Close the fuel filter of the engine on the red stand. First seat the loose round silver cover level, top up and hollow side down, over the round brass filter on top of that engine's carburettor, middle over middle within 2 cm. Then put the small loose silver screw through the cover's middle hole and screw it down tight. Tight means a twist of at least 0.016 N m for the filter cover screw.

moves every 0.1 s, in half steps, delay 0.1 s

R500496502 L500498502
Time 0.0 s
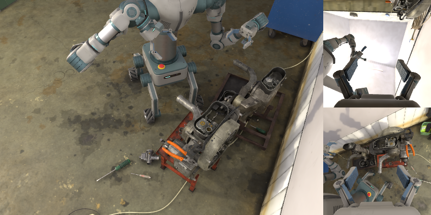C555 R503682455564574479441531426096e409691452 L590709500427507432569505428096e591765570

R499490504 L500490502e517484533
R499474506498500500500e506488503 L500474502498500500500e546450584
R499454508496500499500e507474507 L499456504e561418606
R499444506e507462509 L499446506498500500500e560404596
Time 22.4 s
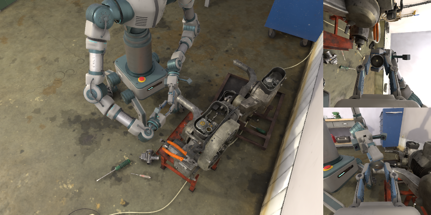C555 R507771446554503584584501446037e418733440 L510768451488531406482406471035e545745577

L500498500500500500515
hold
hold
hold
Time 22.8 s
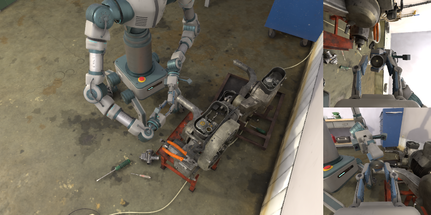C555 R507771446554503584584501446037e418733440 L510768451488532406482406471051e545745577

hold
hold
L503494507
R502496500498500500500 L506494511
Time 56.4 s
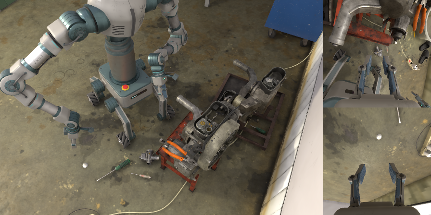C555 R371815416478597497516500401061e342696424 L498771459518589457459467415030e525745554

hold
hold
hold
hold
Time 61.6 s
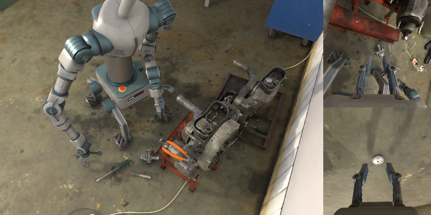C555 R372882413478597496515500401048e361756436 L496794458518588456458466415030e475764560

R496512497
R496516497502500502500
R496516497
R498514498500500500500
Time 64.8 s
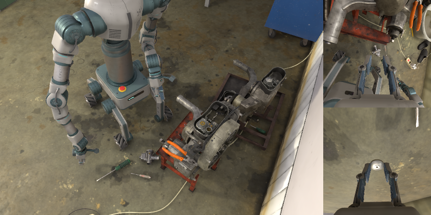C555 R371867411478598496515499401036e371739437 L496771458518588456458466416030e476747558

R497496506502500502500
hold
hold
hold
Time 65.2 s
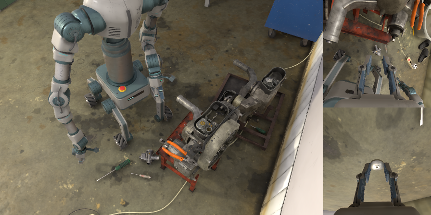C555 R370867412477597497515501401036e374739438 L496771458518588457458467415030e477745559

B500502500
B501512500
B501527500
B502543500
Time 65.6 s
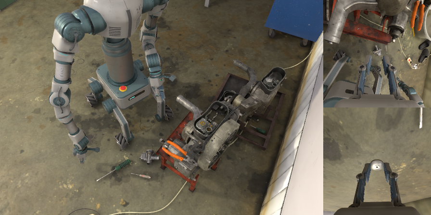C555 R373868413478597498515501401036e375738439 L498771459518588457458467415030e478745560

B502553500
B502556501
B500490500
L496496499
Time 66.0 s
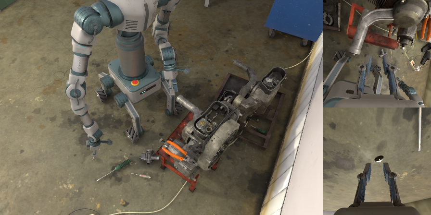C555 R391866425476597497515500401032e392738450 L517771473517588456459466416030e496745572

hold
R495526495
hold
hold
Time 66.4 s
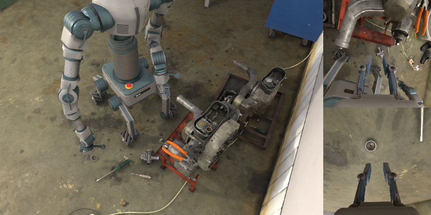C555 R380869417478598498515501401032e384739444 L504771463519589457458468415030e486745564

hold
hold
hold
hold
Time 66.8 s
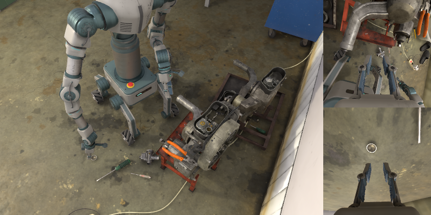C555 R382867419477597497515500401032e385738445 L508771466517588456458466416030e489745567

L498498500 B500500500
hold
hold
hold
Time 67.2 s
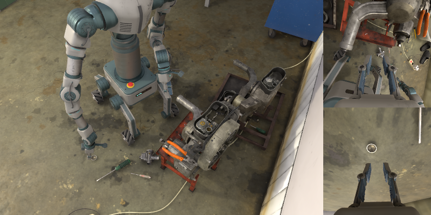C555 R382867419477597497515501401032e386738445 L508771466518588457458467415030e489745567

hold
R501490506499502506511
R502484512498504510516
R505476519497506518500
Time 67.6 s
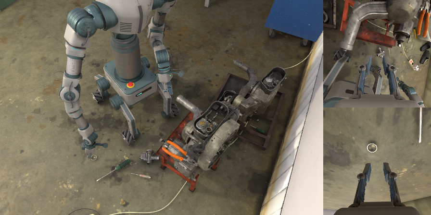C555 R382866420475597497514501401037e385738445 L508771466518588457458467415030e489745567

R507472523497508522500
R505474519495508519500
R502480512496506514500
R503488507499502508500
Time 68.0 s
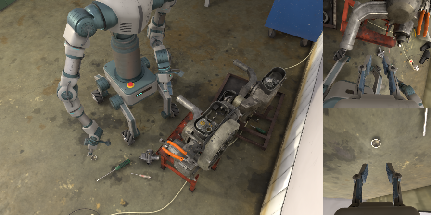C555 R383861424461592496509500400048e382737445 L508771466518588457458467415030e489745567

hold
hold
hold
hold
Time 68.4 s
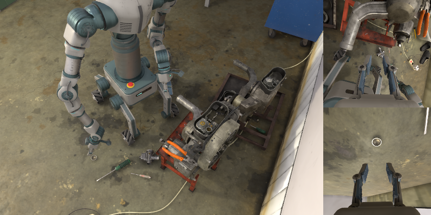C555 R383861425459591496509500400048e382737445 L508771466518588457458467415030e489745567

hold
hold
hold
R499502504 L500502502
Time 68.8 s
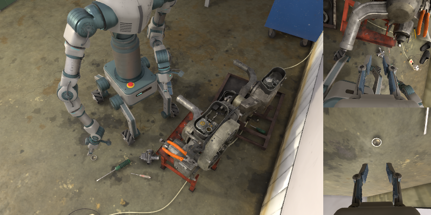C555 R384861424459591496509500400048e382737445 L508771466518588457458467415030e489745567

R497514508e503516496 L497516504e498514498
R495528509502500502500e500532490 L497534506502500502500e498530500
R495542509e503544490 L499548504e498538500
R495550503e515550494 L500552502e498536502
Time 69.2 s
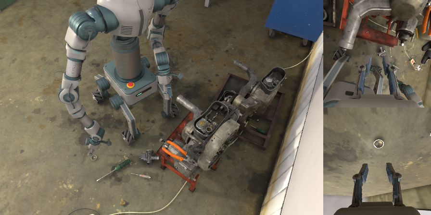C555 R383866426458591498509501400048e383741445 L507777467517589458459467415030e488747567

R498544502e509546493 L497544504500500500500e498536502
R500538502e502540490 L500538502e498536498
R502534498e500538490 L502534500e498536498
R503534496e499540492 L500534500e498534498
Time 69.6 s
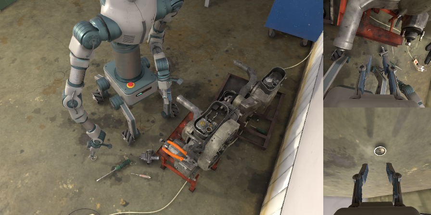C555 R382877427458591498508501400048e384750443 L507788467517589458459468415030e488755568

R505534493e500538490 L500532500498500500500e498534498
R507528493498500498500e492534485 L502524498498500498500e499536496
R510512489e488520486 L505508497496500497500e499528494
R505498491e495506493
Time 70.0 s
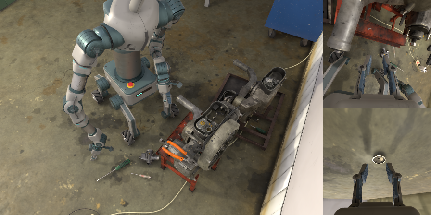C555 R383884426459591497508501400048e383758441 L507794467517589457458467415030e487763568

Re504500499 L500496500
R498496502498500500500
hold
R500498502
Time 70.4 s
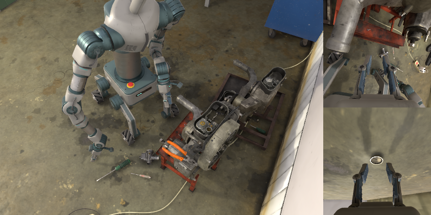C555 R384883424459591496508500400048e382759440 L508794466518588456458466416030e487764568

R500500502
R500506502
R500510502
R501514504
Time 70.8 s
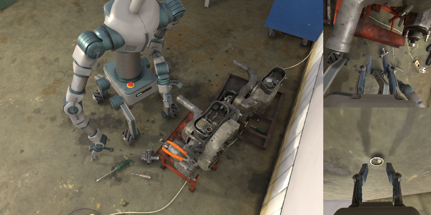C555 R384885425459591496508500400048e383759440 L508794466518588456458466416030e487764568

R498514502500500500500
R498514502
R496508499
R498504502
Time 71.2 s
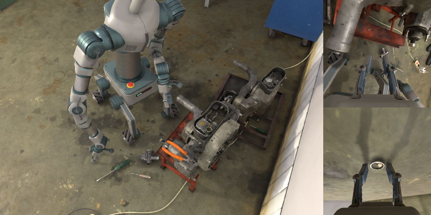C555 R383889425459591497508500400048e387762442 L508794466518588456458466415030e487764568

hold
hold
hold
hold
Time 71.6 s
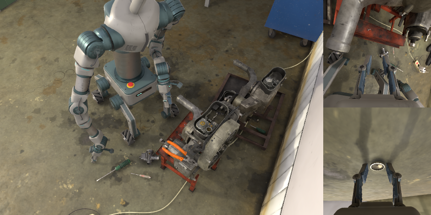C555 R383889425459591496508500400048e389763442 L508794466518588456458466416030e487764568

R498498502500500500485
hold
hold
hold
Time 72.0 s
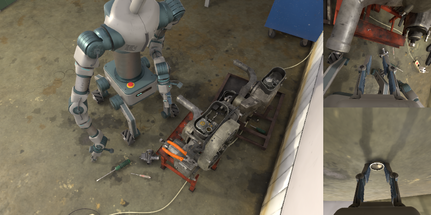C555 R383889425460591496508500400037e388763442 L508794466518588456458466416030e487764568

hold
R500498500500500500494
hold
hold
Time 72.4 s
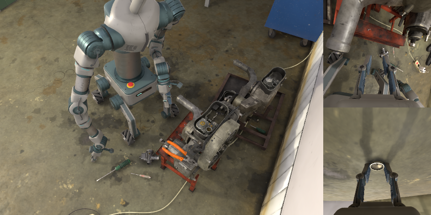C555 R383889425460591496508500400036e388763442 L508794466518588456458466415030e487764568

L502494500
R505486495e510492500 L502482498e503494494
R508470489498500498500e510474500 L503466496498500498500e503480492
R508452489e506458499 L503450496e503470492
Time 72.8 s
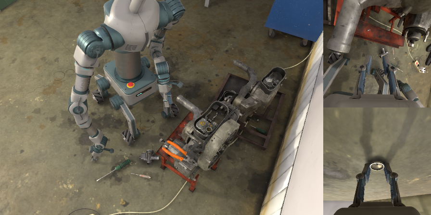C555 R384887424460592496508499400036e388762442 L508792466518588456458466416030e488763568

R503442496e496452499 L502444500e501466492
R500442500e494452499 L502446502e501466492
R500450502e502456502 L500452502e501466494
R497456504e507462507 L500458502e503466496
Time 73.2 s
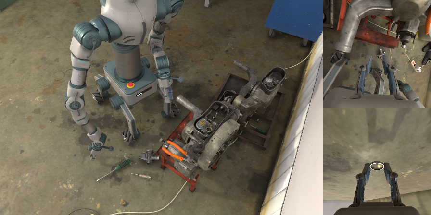C555 R385876422461592495509499400036e387751441 L508780465518588455458466416030e488756566

R497456506e509462507 L499460504e502466498
R497458508e511462508 L499462506e502464498
R495464509502500502500e524468514 L497470504e504464501
R492480511e532482517 L497486506502500502500e504472501
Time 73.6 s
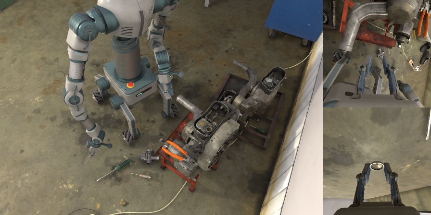C555 R384868423461592496508499400036e388742443 L508772466518588456458466416030e488748566

R495492509
hold
hold
L500494500
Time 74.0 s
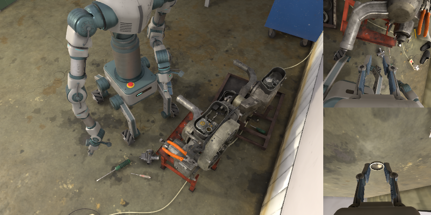C555 R383867425460591497508500400036e392740445 L508772466517588457458467415030e489745567

hold
B500505500
B499518500
B499534500
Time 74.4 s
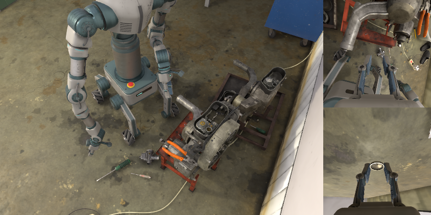C555 R384867426460592497508500400036e392740445 L508771467518588457458467415030e489745568

B499545500
B498546500
B498536500
B499519500
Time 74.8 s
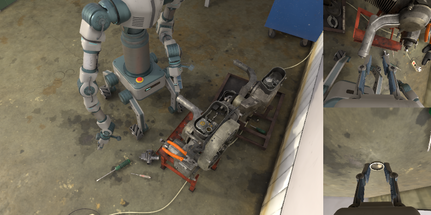C555 R399866437459591496508500400036e405740455 L524772479517588456458466416030e503745579

hold
hold
hold
hold
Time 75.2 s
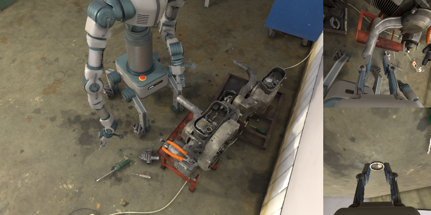C555 R400867439460592497508500400036e409740459 L525771480518588456458466416030e506745581

hold
hold
hold
hold
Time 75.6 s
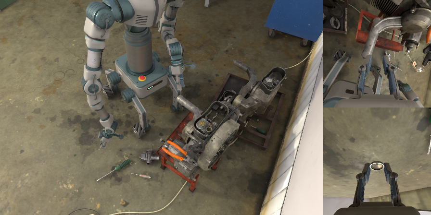C555 R401867439460592496508500400036e409740458 L525771480518588456458467416030e506745581

hold
hold
Le481496495
Le449488492
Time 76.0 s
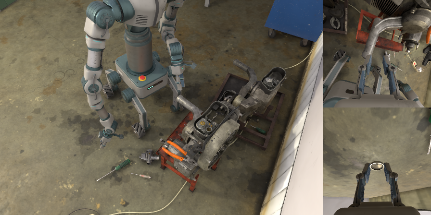C555 R401867439460591496508500400036e409740459 L525771480518588456458467416030e506745581

Le429482487
L498498502e426478483
Le438478484
hold
